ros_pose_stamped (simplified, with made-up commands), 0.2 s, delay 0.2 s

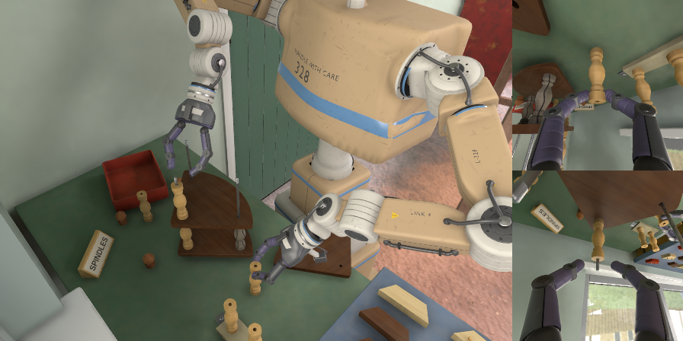R 474 -15 274, 54 34 -77, -52 85 1, 40, tips 0 -29 146, 0 28 146. L 418 196 96, 53 -37 -76, 56 83 -1, 18, tips 0 17 145, 0 -18 146. Base. Camera 687 590 802, -42 -62 -66, -83 56 0
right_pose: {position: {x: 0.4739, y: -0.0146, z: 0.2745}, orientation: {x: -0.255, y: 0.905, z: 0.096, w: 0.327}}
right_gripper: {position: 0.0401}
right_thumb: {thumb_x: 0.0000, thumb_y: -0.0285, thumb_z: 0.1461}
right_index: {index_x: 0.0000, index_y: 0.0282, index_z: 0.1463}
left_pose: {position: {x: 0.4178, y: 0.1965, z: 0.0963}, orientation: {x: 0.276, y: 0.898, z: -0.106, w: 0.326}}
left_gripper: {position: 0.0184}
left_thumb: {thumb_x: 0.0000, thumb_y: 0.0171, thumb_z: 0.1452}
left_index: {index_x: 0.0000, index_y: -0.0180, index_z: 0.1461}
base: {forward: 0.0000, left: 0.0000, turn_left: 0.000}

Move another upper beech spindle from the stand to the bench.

right_pose: {position: {x: 0.4741, y: -0.0153, z: 0.2741}, orientation: {x: -0.255, y: 0.905, z: 0.095, w: 0.327}}
right_gripper: {position: 0.0403}
right_thumb: {thumb_x: 0.0000, thumb_y: -0.0291, thumb_z: 0.1460}
right_index: {index_x: 0.0000, index_y: 0.0287, index_z: 0.1464}
left_pose: {position: {x: 0.4185, y: 0.1951, z: 0.0966}, orientation: {x: 0.276, y: 0.898, z: -0.106, w: 0.327}}
left_gripper: {position: 0.0035}
left_thumb: {thumb_x: 0.0000, thumb_y: -0.0004, thumb_z: 0.1376}
left_index: {index_x: 0.0000, index_y: 0.0096, index_z: 0.1330}
